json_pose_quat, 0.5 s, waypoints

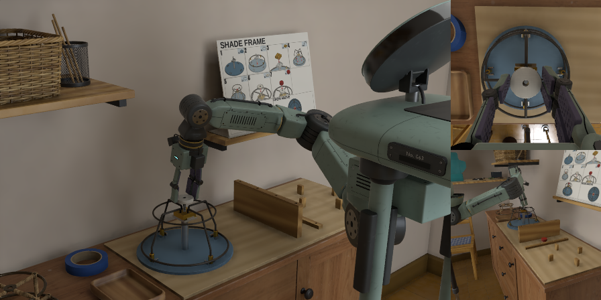R 682 244 184, 23 2 -97, 13 -99 1, 48. Camera -608 977 761, 79 -53 -29, -56 -83 1
{"arm": {"position": [0.682, 0.244, 0.184], "rotation": [0.004, -0.991, -0.065, -0.117], "gripper": 0.048}}

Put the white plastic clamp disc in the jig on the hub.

{"arm": {"position": [0.682, 0.244, 0.172], "gripper": 0.039}}
